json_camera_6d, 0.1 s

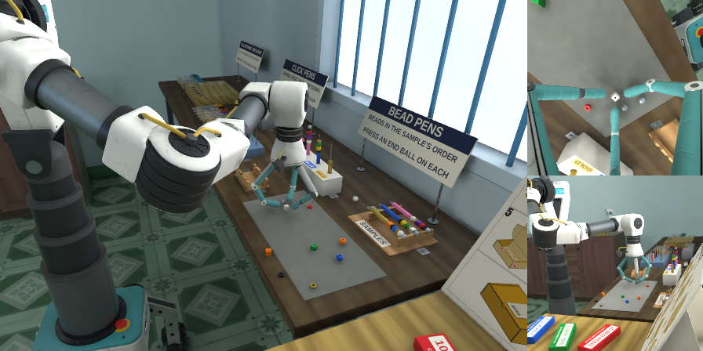R 58 94 936, 0 89 46, -67 -34 66, 34, tips 0 -23 167, 20 11 167, -21 12 167. Base. Camera 506, 0 -89 -46
{"arm": {"position": [0.058, 0.094, 0.936], "rotation": [-0.743, 0.311, -0.593, -0.670, -0.344, 0.658], "gripper": 0.034, "thumb": [0.000, -0.023, 0.167], "index": [0.020, 0.011, 0.167], "middle": [-0.021, 0.012, 0.167]}, "base": [0.000, 0.000, 0.000]}

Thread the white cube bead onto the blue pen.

{"arm": {"position": [0.058, 0.103, 0.940], "rotation": [-0.743, 0.312, -0.593, -0.670, -0.344, 0.658], "gripper": 0.026, "thumb": [0.000, -0.019, 0.167], "index": [0.016, 0.010, 0.167], "middle": [-0.017, 0.010, 0.167]}, "base": [0.000, 0.000, 0.000]}
